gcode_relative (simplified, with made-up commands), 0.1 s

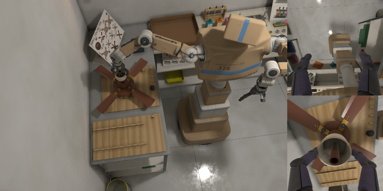R -105 -758 252, 0 -2 -100, 25 97 -2, 79, tips 0 -50 146, 0 46 146. L 282 91 363, 0 0 -100, 0 -100 0, 126, tips 0 75 146, 0 -74 147. Base. Camera 880 -588 1754, -46 -1 -89, 11 99 -7

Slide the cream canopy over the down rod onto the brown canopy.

T1 G91 G1 X0.2 Y-0.4 Z-7.9 A0.0 B0.0 C0.0 S64.2
